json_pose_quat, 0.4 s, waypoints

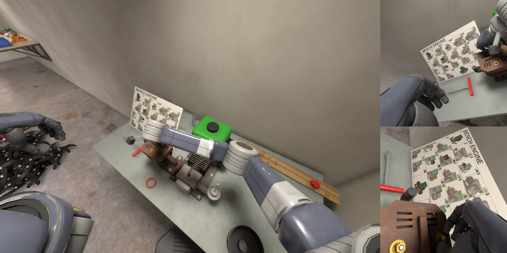R 495 181 186, 5 -14 -99, 93 37 0, 7, tips 17 31 106, 18 63 108, 7 43 73, -10 40 65, -22 40 58. L 297 436 412, 0 -1 -100, -99 17 0, 35, tips 15 -22 124, 21 -72 126, 4 -72 125, -13 -73 121, -28 -74 110. Base. Head 5 47. Camera 112 9 721, 68 5 -73, 8 -100 0
{"right": {"position": [0.495, 0.181, 0.186], "rotation": [0.060, 0.561, 0.824, -0.042], "gripper": 0.007, "thumb": [0.017, 0.031, 0.106], "index": [0.018, 0.063, 0.108], "middle": [0.007, 0.043, 0.073], "ring": [-0.010, 0.040, 0.065], "little": [-0.022, 0.040, 0.058]}, "left": {"position": [0.297, 0.436, 0.412], "rotation": [0.003, 0.644, -0.765, 0.002], "gripper": 0.035, "thumb": [0.015, -0.022, 0.124], "index": [0.021, -0.072, 0.126], "middle": [0.004, -0.072, 0.125], "ring": [-0.013, -0.073, 0.121], "little": [-0.028, -0.074, 0.110]}, "base": [0.000, 0.000, 0.000], "head": [0.080, 0.821]}

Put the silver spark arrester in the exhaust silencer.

{"right": {"position": [0.486, 0.170, 0.226], "rotation": [0.058, 0.558, 0.827, -0.039], "thumb": [0.016, 0.032, 0.106], "middle": [0.006, 0.043, 0.074], "ring": [-0.009, 0.040, 0.066], "little": [-0.021, 0.039, 0.060]}, "left": {"position": [0.296, 0.435, 0.413], "rotation": [0.001, 0.650, -0.760, 0.000], "thumb": [0.015, -0.021, 0.125], "little": [-0.029, -0.074, 0.109]}}
